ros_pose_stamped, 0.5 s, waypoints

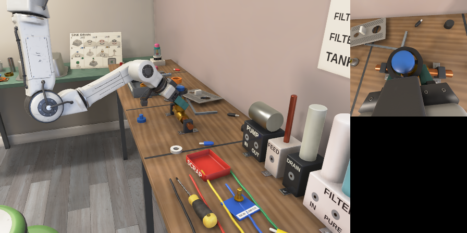R 784 -3 83, 70 13 -71, 18 -98 0, 45. Camera 408 -967 497, 31 86 -41, 94 -35 -1
pose: {position: {x: 0.7838, y: -0.0026, z: 0.0832}, orientation: {x: -0.920, y: -0.081, z: -0.381, w: 0.035}}
gripper: {position: 0.0454}

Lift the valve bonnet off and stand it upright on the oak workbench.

pose: {position: {x: 0.7818, y: -0.0006, z: 0.0820}, orientation: {x: -0.818, y: -0.430, z: -0.338, w: 0.179}}
gripper: {position: 0.0356}
